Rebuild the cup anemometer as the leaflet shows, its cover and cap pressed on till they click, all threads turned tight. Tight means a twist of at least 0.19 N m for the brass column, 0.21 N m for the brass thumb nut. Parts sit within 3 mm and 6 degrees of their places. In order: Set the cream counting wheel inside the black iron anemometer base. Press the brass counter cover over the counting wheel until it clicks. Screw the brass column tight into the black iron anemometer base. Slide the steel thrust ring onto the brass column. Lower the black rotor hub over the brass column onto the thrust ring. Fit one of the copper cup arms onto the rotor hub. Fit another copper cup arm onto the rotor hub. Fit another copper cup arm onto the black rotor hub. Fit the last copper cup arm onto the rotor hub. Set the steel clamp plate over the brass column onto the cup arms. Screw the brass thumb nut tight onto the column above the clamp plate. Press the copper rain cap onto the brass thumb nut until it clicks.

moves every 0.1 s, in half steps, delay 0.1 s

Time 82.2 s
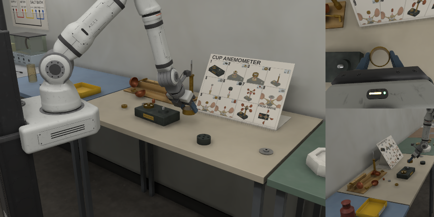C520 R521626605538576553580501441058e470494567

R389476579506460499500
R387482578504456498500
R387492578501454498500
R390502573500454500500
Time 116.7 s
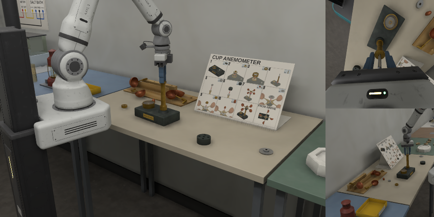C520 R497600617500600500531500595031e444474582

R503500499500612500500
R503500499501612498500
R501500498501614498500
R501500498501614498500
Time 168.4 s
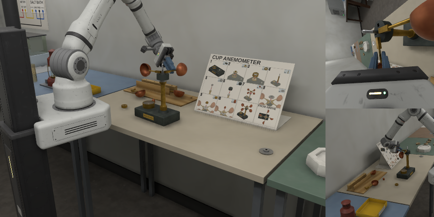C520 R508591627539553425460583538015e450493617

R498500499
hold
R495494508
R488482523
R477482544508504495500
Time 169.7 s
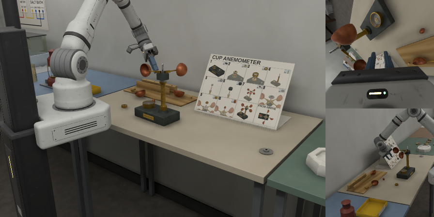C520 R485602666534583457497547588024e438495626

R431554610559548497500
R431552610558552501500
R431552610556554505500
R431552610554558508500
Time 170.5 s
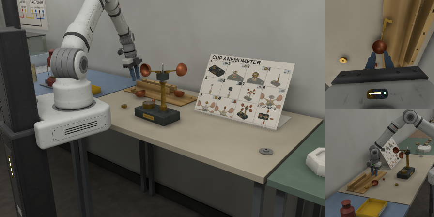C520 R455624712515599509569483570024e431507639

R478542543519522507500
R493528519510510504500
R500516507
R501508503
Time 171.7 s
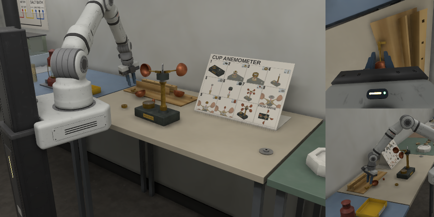C520 R451632721512597519580479556024e430513643

R504536505
R506544506501502503500
R505538508
R504532505502500501500
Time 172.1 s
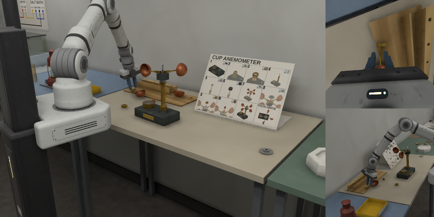C520 R452640722510597520581480555024e432518646

R502524504
R501514503
hold
R500500500
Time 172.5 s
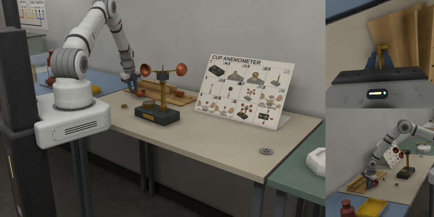C520 R453644723510597520581480556024e432521647

R499500497500500500476
hold
R500498500
hold
hold
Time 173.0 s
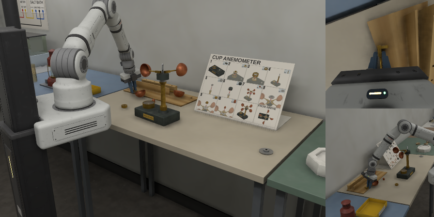C520 R453644723510597520581480556010e432521647

hold
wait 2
R500478500
R501456498
R509438482494500501500
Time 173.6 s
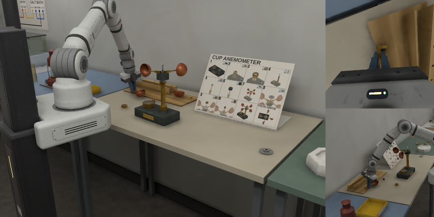C520 R453642723510597521581480556009e432520647

R517434461489502502500
R532428438482504505500
R542426415477504509500
R546426404475506513500
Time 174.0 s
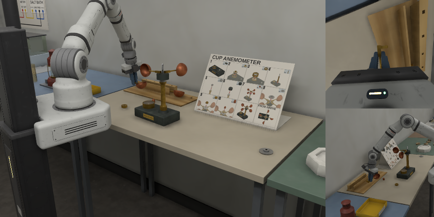C520 R457626713508599512582487556009e435506637

R549426401474506515500
R549428401475506517500
R547428399477506518500
R545428398481506519500
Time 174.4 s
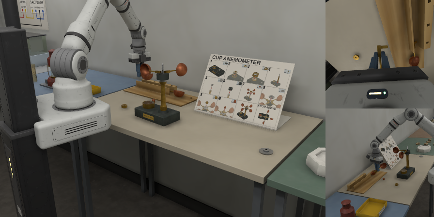C520 R468611692496600495585506553009e442496626

R544428400483508520500
R544430400485510524500
R541430401487512525500
R536432398491520530500
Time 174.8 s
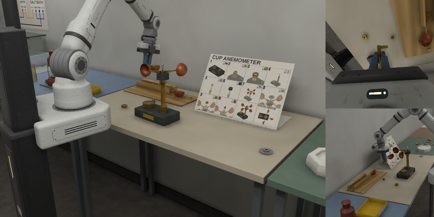C520 R477596672480597485585525546009e448489613

R528434395495530535500
R517442395500546545500
R507450396504560554500
R499462397508568562500
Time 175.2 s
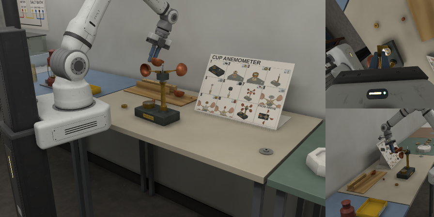C520 R482584652455589490585546527009e453485602

R495470402512568564500
R497476408517568563500
R499480412520568562500
R504486415523566562500
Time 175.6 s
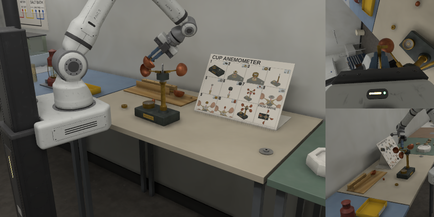C520 R482577629423554534555583493009e465484580

R510494421526566559500
R516504430527564555500
R518514438525558547500
R514522459517540530500
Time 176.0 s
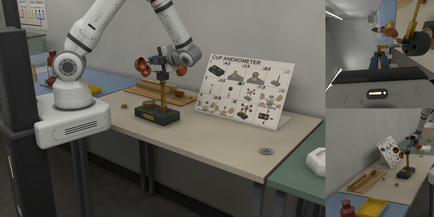C520 R485576613436512576511599494009e477491562

R509524482508522514500
R505518496503508507500
R501512498
R501504498500500500500
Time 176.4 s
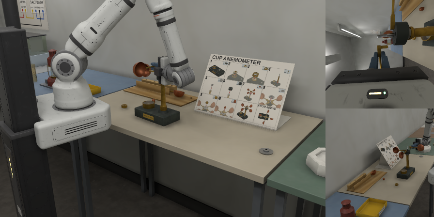C520 R487580609448500586500600500009e482495559

R500500500
hold
hold
hold
hold
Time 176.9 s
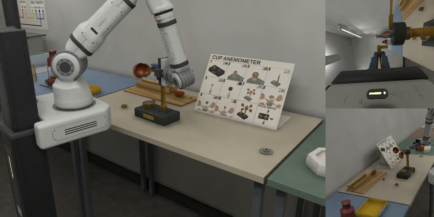C520 R487581609448500586500600500009e482495559

hold
R507506507497502501500
R515510514494502501500
R513512513494500501500
R506514506
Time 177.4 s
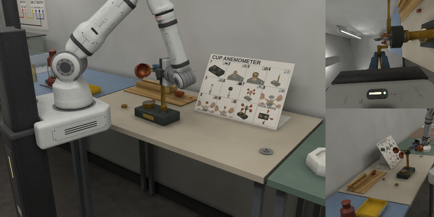C520 R489582611449502586500600497009e483496559

R500514500
R499514497
hold
hold
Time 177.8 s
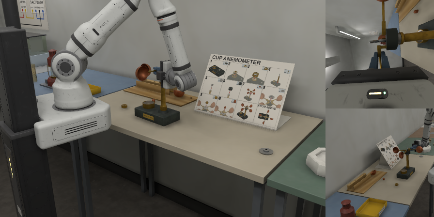C520 R489585611449502586500600497009e485498560

hold
R498508499
R498518499
R500520500
R500516500
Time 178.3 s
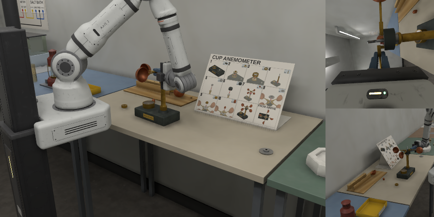C520 R489588611449502586500600497009e487500560

R498508499
hold
hold
R500502500499500502515
hold
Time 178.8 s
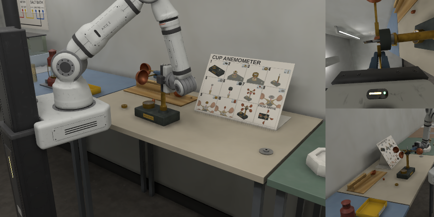C520 R489589611449502586500600497009e488501560

hold
hold
hold
hold
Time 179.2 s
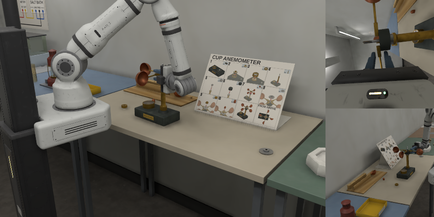C520 R489589611449502586499600497024e488501560

R502498497
R512498481
R521496466499498497500
R529486469494490487500
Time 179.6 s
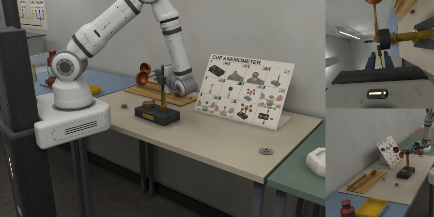C520 R491589608449503586499600497024e488501559

R535470486485480474496
R537454523474464455500
R539448555466452441500
R530462580462448436500
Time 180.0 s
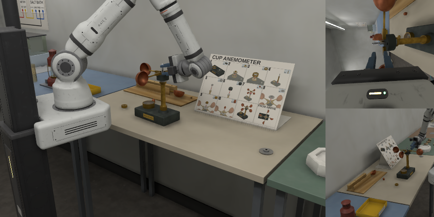C520 R499581611435534568532593484020e477491565

R517484593462448436500
R503510604466446438500
R493532609466444441500
R493548609472444442500
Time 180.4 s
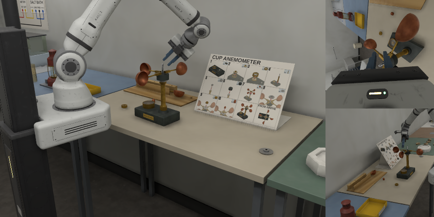C520 R501581629439573532572568484020e468485579

R498556608479446444500
R504564606484450447500
R508570607488452448500
R511570606493452451500
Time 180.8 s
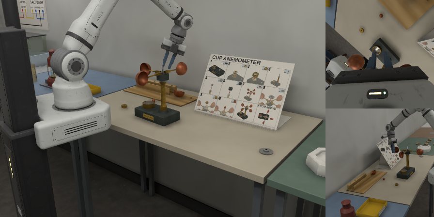C520 R501595655473596498595527513020e459489603

R511568606497454453500
R512570609500454455500
R512570612503454457500
R509570612507454459500
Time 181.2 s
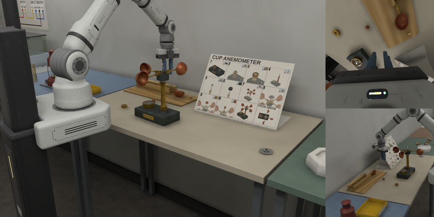C520 R503609679508599494589496546020e455499620

R511570611509456463500
R510570604510458469500
R511568592512464474500
R511556557508476484500
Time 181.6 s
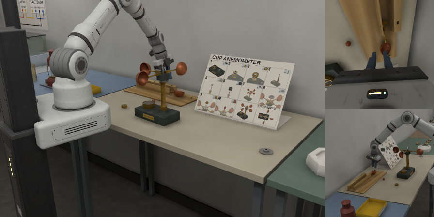C520 R504622700530595505570475567020e452508631

R511542524504490493500
R511524505
R507514500501498498500
hold
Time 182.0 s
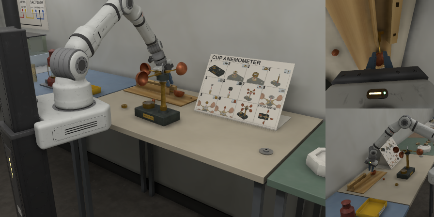C520 R506629706534593511562469572020e453516637

hold
hold
R501502498
hold
hold
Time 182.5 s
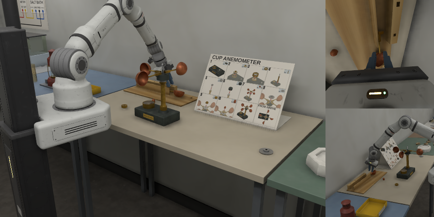C520 R506630706535593511562469572020e453516637

hold
R506516502501500503500
R512534503502500504500
R516542505
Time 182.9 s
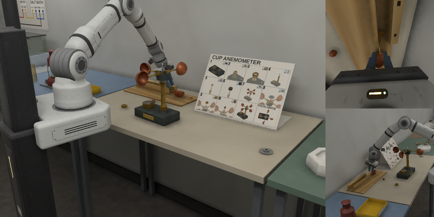C520 R508634706533594511562469572020e455519638

R514538504501500503500
R510532504
R508526503
R504514500
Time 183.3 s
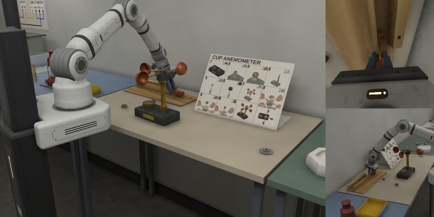C520 R510641707532594511563470572020e457525639

hold
hold
R500498500500500500480
hold
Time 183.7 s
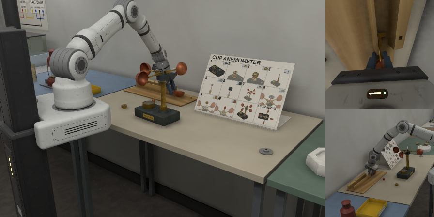C520 R510641707532594511563470572020e458526640

hold
hold
hold
hold
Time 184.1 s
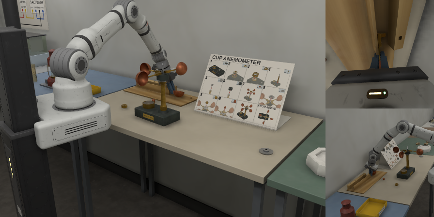C520 R510641707532594511563470572005e458526640

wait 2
R502478501
R504454505
R504436505
R506432499498500499500
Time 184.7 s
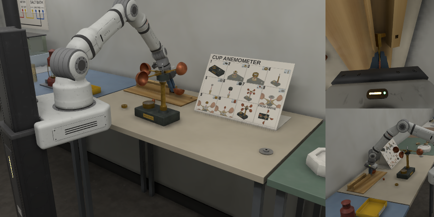C520 R511635708532594511563470572005e457521638

R510428473490498501500
R514422445482496503500
R516416418473494505500
R515414401468492506500
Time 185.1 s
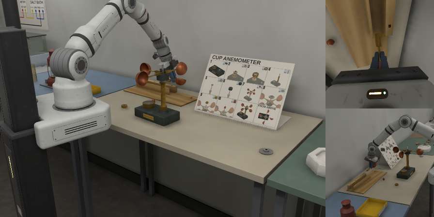C520 R513622702531595506562475575005e456514633

R517414395467492507500
R516416392469494509500
R516416392470496510500
R513416393469496511500
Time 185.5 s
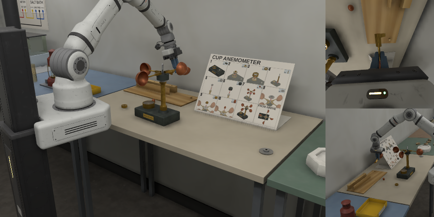C520 R517602678526595484558498582005e455499620

R513416390471496512500
R511418389473498516500
R504424384476504520500
R498434380478510524500
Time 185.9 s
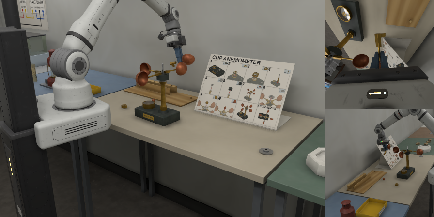C520 R519584655516593466555520581005e455490609

R488454372478518531500
R483472366479524537500
R478490366481528542500
R473502367481530545500
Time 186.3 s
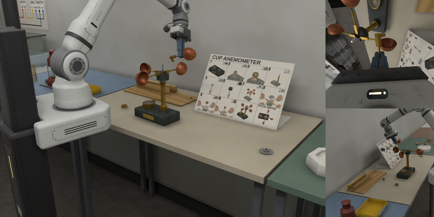C520 R517575628490587453558544569005e460487599

R471514378484528544500
R472522395486524541500
R477526431491516530500
R487526468495508516500
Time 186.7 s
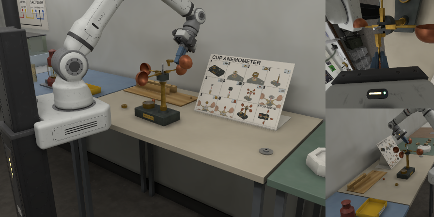C520 R512578606458575449553566554005e467489593

R492520490498504506500
R498512496499502502500
hold
hold
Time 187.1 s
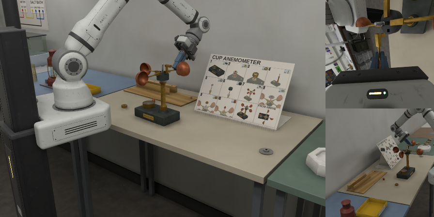C520 R510582601451571450550571550005e471492592

R498500499
hold
hold
hold
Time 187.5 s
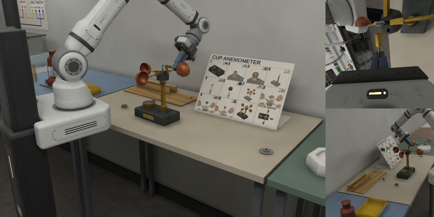C520 R510582601451571450550571550005e470492592

hold
R496506507497500505500
R491512511495502508500
R494516510
R496514502
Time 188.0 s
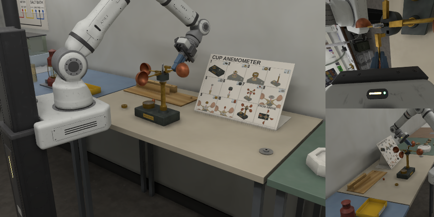C520 R509584602448568448548573548005e472494594

R498512499
R500512500
R500508500
hold
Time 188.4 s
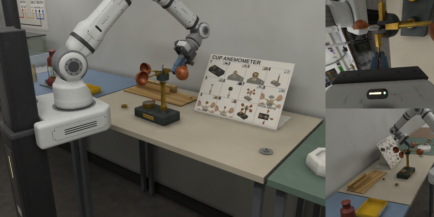C520 R508587603448568448548574548005e473495595

hold
R500498500
hold
hold
R500510500
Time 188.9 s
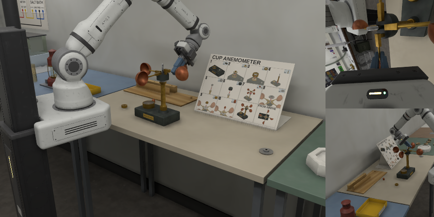C520 R508587603448568448548574548005e473495595

R500518500
R500520500
R500514500
R498508499
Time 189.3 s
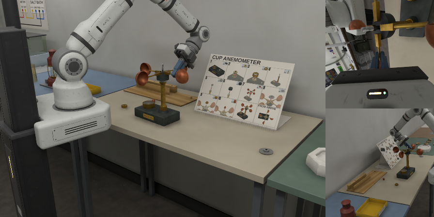C520 R508591603448568448548574548005e475497596

hold
hold
R500502500500500500515
hold
hold
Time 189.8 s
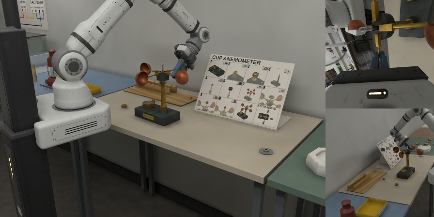C520 R508591603447568449547574548005e475497596

hold
hold
hold
R502496501
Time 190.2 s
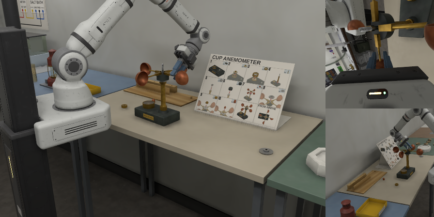C520 R508591603447568449547574548020e475497596

R512484510
R523474519501502498500
R539478520512512496500
R552492511527526491500
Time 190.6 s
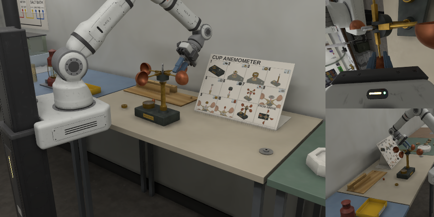C520 R512588606447569450549573548020e475498596

R568516482542544486500
R580538456552558481500
R586548438553568479500
R586550431550572477500
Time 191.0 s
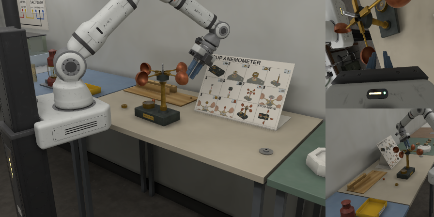C520 R527592601446584494573550547020e481498584

R586550427544572476500
R589550423538574474524
R592550418533576474500
R592548414526576474500
